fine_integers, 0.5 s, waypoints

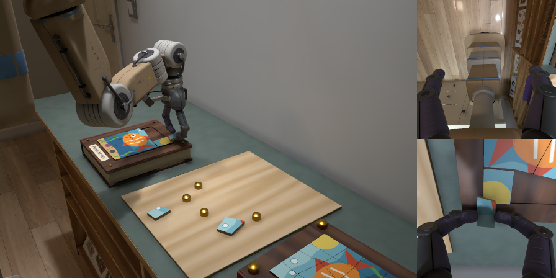R 180 -596 69, 0 -1 -100, 100 -1 0, 20, tips 0 -19 130, 0 18 131. L 282 -31 330, 0 0 -100, 0 -100 0, 126, tips 0 75 146, 0 -74 147. Base. Camera -726 -132 551, 76 -48 -44, -55 -84 -3
18020,-59637,6934,22269,22110,-97,2046,0,-1921,13042,0,1785,13085,28243,-3057,32966,-31399,3,34,12610,0,7457,14601,0,-7404,14655,0,0,0

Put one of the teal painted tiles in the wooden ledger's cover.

22771,-56428,6868,21425,22928,-22,545,0,-940,12526,0,376,12371,28243,-3047,32964,-31403,4,35,12610,0,7457,14601,0,-7404,14655,2,0,0
